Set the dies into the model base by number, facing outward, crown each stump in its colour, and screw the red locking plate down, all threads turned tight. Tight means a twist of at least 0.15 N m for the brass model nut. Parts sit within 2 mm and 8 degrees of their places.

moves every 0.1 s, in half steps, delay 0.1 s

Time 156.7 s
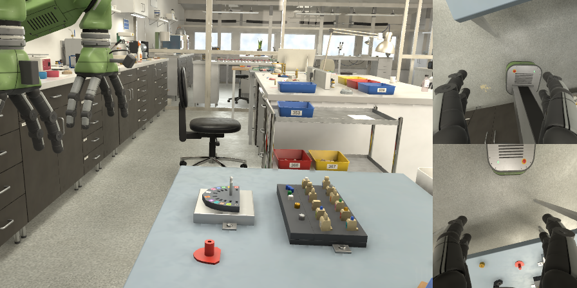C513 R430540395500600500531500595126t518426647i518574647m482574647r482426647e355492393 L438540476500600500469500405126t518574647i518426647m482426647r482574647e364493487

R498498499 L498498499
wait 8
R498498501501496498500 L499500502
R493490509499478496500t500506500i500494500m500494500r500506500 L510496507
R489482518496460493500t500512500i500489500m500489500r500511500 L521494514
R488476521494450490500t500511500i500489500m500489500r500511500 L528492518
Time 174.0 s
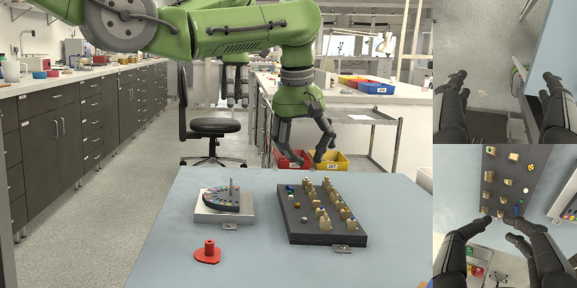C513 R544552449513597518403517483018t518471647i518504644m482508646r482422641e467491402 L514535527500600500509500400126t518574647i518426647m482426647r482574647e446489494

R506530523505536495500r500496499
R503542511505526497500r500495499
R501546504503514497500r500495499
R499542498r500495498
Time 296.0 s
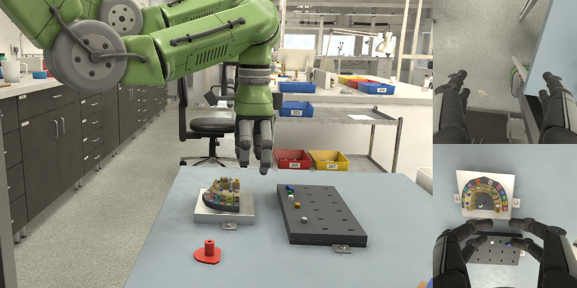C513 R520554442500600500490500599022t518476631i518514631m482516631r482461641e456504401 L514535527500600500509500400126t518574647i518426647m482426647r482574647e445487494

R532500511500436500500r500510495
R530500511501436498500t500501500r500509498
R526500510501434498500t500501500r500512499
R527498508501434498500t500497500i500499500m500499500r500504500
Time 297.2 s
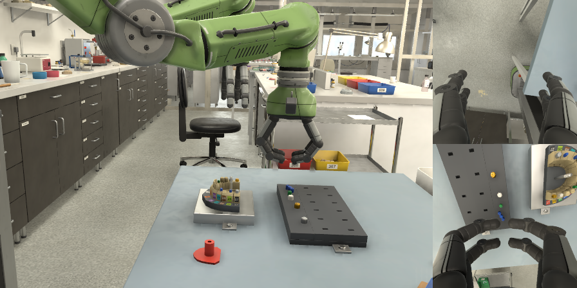C513 R539555447500600499401500510011t518486630i518513630m482513630r482485630e472496409 L514535527500600500509500400126t518574647i518426647m482426647r482574647e445487494

R505510497515482500500i500501500
R500522494527494501500
R498530493531500500500
R498530493529502500500
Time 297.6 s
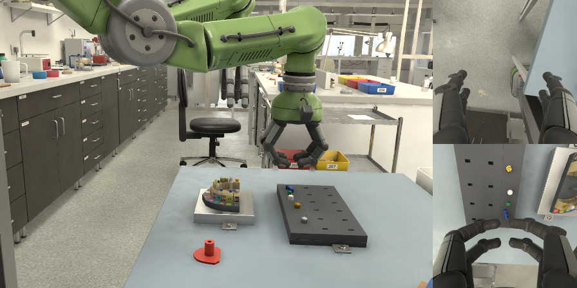C513 R540558448499600509400500494012t518486631i518514631m482514630r482485630e472497406 L514535527500600500509500400126t518574647i518426647m482426647r482574647e445487494

R499526496518502501500
R499522498
R498512499
hold
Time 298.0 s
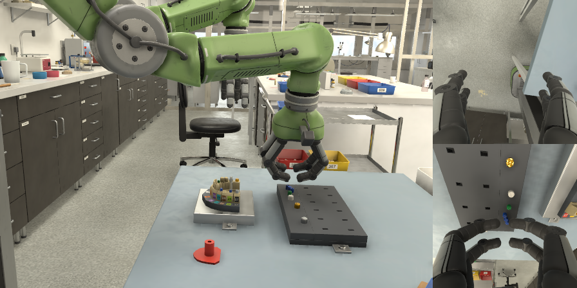C513 R540563447498597522400500495012t518486631i518514631m482514630r482486630e470499402 L514535527500600500509500400126t518574647i518426647m482426647r482574647e445487494

hold
hold
hold
hold
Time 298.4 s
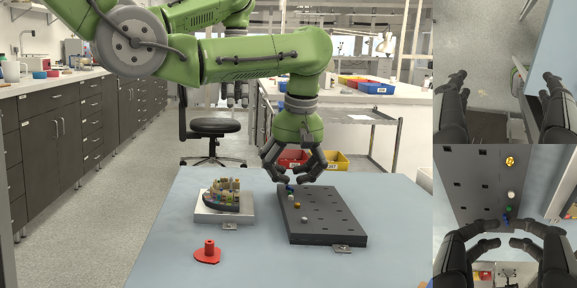C513 R540564447499598522400500495012t518486631i518514631m482514630r482486630e470500402 L514535527500600500509500400126t518574647i518426647m482426647r482574647e445487494

hold
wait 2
R498508499
R498516499
R497516497
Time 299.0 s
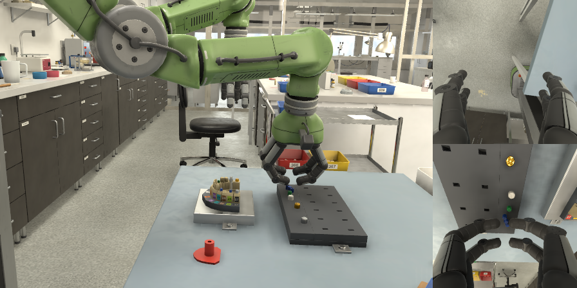C513 R540565447498598522400500495012t518486631i518514631m482514630r482486630e470500402 L514535527500600500509500400126t518574647i518426647m482426647r482574647e445487494

R499510498
R499506498
hold
hold
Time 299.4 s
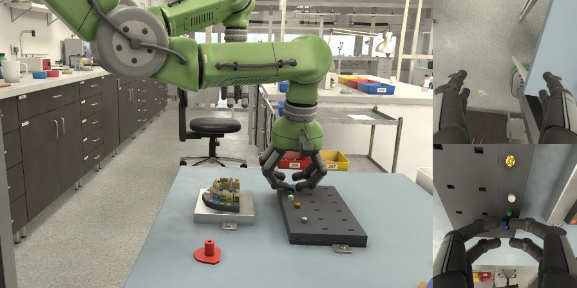C513 R540568447499598522400500495012t518486631i518514631m482514630r482486630e470500402 L514535527500600500509500400126t518574647i518426647m482426647r482574647e445487494

hold
Rt500505500i500495500m500496500r500505500
hold
Rt500505500i500495500m500496500r500505500
Rt500504500i500495500m500495500r500505500
Rt500504500i500495500r500505500
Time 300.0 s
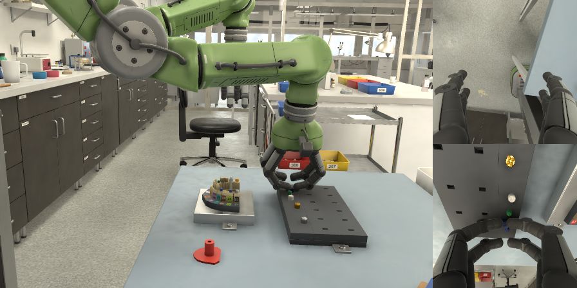C513 R540568447499598522400500495003t518491631i518510631m482511630r482490630e470500402 L514535527500600500509500400126t518574647i518426647m482426647r482574647e445487494

Rt500499499i500500499m500495500r500505500
R498500499t500501499i500498499m500499500r500501500
Rt500503497i500494496m500497498r500503497
Rt500504498m500496497r500504497
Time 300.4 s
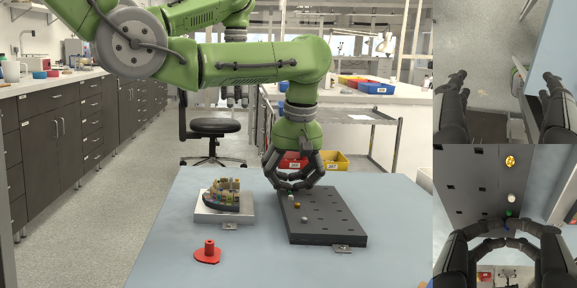C513 R540567447499598522400500495002t518491631i518509631m482507631r482494631e470500402 L514535527500600500509500400126t518574647i518426647m482426647r482574647e445487494

Ri500493497
R499490498r500504498
R499474498
R497454497501494498500i500493496
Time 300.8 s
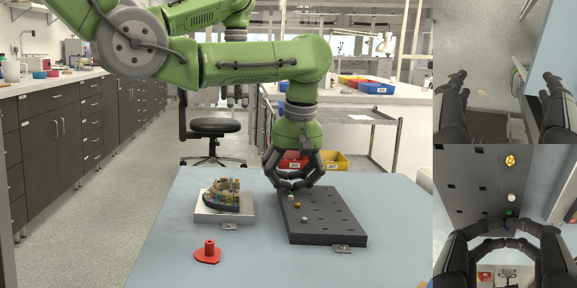C513 R540566447499598522400500495002t518491631i518509631m482507630r482494630e470500402 L514535527500600500509500400126t518574647i518426647m482426647r482574647e445487494

R493442496501484498500
R480446488500474500500
R467458478499466502500
R453476468499462502500
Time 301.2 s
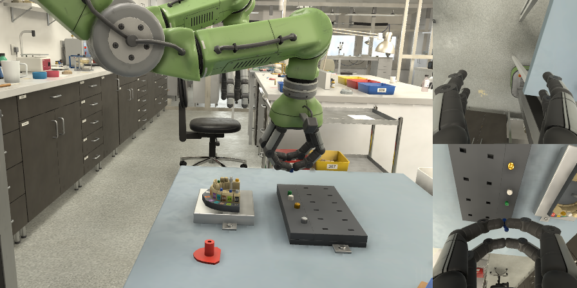C513 R538556446497598522402501482002t518491631i518509632m482507630r482494630e469499402 L514535527500600500509500400126t518574647i518426647m482426647r482574647e445487494

R444490463499460502500
R442496463500460500500
R442498463500460500500
R442500461499460502500
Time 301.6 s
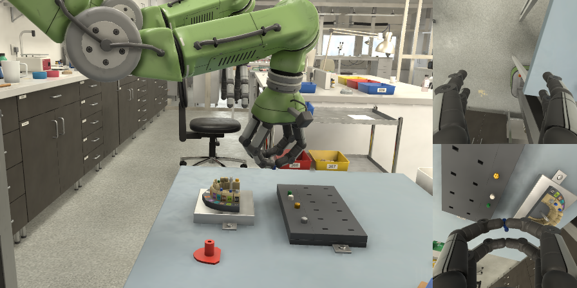C513 R527554439491598520410501456002t518491631i518509632m482507630r482494630e462501398 L514535527500600500509500400126t518574647i518426647m482426647r482574647e445487494

R442502461499460502500
R444500461499460502500
R442500461499460502500
R446502464500464500500
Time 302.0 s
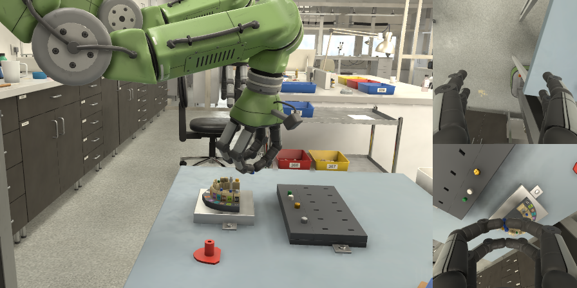C513 R515554431485597517426500432002t518491631i518509632m482507630r482494630e454501394 L514535527500600500509500400126t518574647i518426647m482426647r482574647e445487494

R451510467500470500500
R463516475498478499500
R481520486
R495518496499498502500
